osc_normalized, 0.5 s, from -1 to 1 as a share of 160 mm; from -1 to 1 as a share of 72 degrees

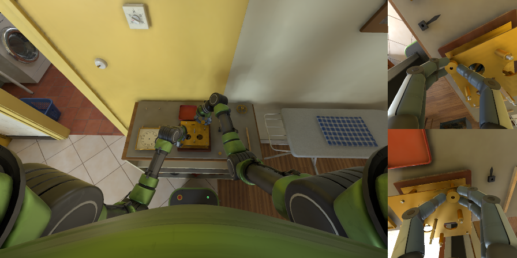R 574 -58 116, -1 -1 -100, -8 -100 1, 21, tips 0 -21 144, 12 17 146, -12 18 146. L 438 76 117, 0 0 -100, 84 -55 0, 14, tips 0 16 144, 12 -14 146, -12 -15 146. Base. Head 0 63. Camera 97 1 953, 45 0 -89, 0 -100 0

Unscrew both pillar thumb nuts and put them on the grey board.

[0.002, -0.003, 0.004, -0.003, -0.004, -0.115, 0.97, 0.000, 0.076, -0.033, 0.000, -0.053, -0.022, 0.000, -0.052, -0.025, 0.000, 0.000, 0.000, 0.000, 0.000, 0.000, 1.00, 0.000, 0.000, 0.000, 0.000, 0.000, 0.000, 0.000, 0.000, 0.000, 0.000, 0.000, 0.000, 0.000, 0.000]
